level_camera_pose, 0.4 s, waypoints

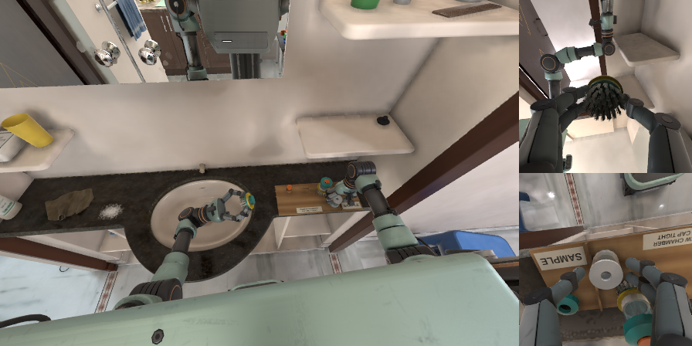R 358 752 384, 0 100 3, -100 0 2, 58, tips 0 -38 146, 12 36 146, -12 37 146. L -53 593 293, 92 -37 13, -20 -16 97, 39, tips 0 28 145, 12 -28 146, -12 -28 146. Base. Camera 1604, 0 82 58, 100 0 0
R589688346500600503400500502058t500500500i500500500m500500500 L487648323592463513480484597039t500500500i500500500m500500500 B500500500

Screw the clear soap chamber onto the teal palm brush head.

R589689346500600503400500502047t500508500i500492500m500492500 L487648323592463513480484597024t500476491i500520494m500520494
